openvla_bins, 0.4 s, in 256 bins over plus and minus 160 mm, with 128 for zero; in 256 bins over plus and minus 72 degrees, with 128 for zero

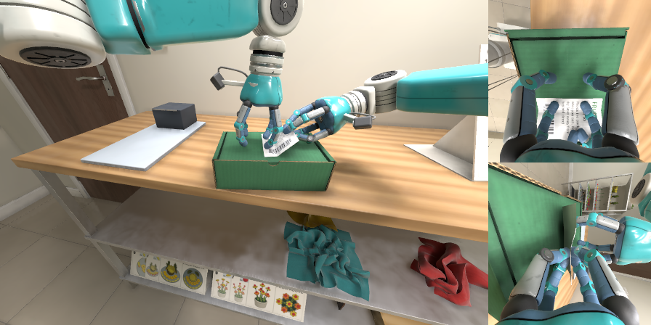R 101 -70 370, -92 37 10, -33 -90 29, 0, tips 0 -7 123, 7 0 124, 0 6 124, -7 0 123. L 26 -56 367, -9 84 53, -67 -45 59, 56, tips 0 35 123, 34 0 123, 0 -35 123, -34 0 123. Base. Head 12 32. Camera 233, 0 -85 -53

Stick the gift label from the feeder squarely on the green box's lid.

128 127 127 128 128 128 14 128 119 131 136 127 131 128 139 132 118 128 131 128 132 130 128 128 128 113 128 128 128 128 128 128 128 128 128 127 128 129 128 128 128 128 128
